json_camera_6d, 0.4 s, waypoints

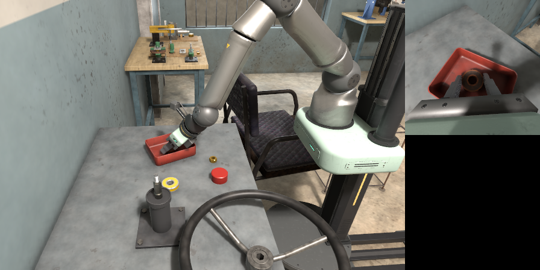R -117 39 985, -57 45 69, 50 -47 73, 50. Base. Camera 589, 0 -84 -54
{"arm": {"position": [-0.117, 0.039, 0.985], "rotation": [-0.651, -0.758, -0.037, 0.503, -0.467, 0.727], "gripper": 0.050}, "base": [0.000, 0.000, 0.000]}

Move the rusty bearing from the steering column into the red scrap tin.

{"arm": {"position": [-0.117, 0.040, 0.986], "rotation": [-0.651, -0.758, -0.037, 0.503, -0.468, 0.727], "gripper": 0.064}, "base": [0.000, 0.000, 0.000]}
